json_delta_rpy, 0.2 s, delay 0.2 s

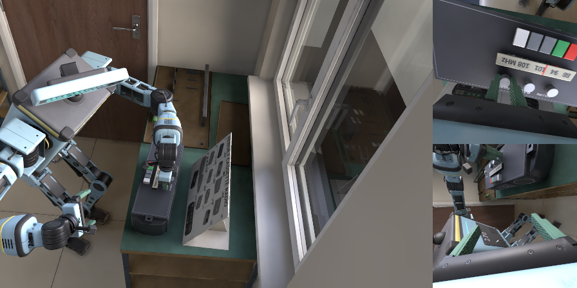R 393 -327 232, -5 85 -52, 37 -47 -80, 108. L 565 -51 131, 1 -1 -100, -27 96 -1, 21. Base. Camera 939 -900 1461, -15 65 -75, 92 36 13

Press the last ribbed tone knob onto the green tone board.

{"left": {"position": {"x": -0.1, "y": -0.2, "z": 0.2}, "rotation": {"roll": 0.0, "pitch": 0.2, "yaw": -0.1}, "grip": 0.33}}
